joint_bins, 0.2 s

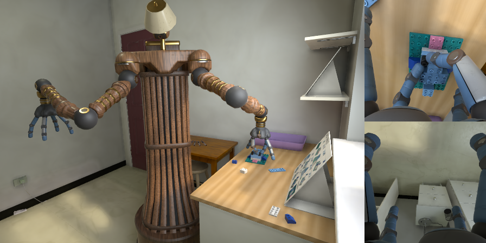R joints 17 64 76 123 -75 -115 -144, 230 -701 286, 0 0 -100, 98 17 0, 195, tips 0 -110 179, 109 0 179, 0 109 179, -109 0 179. L joints 9 79 119 126 -63 -75 -36, 221 615 70, 0 0 -100, 27 -96 0, 13, tips 0 16 178, 121 0 175, 0 -17 178, -124 0 175. Torso joints 370. Base. Camera 1487 -11 566, -98 8 -20, 9 100 -4

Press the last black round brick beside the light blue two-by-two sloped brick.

128 128 128 128 128 128 128 255 128 128 128 128 128 128 128 128 128 128 128 128 127 129 127 129 127 127 128 24 128 131 128 130 128 127 128 126 128 127 128 127 128 128 128 128
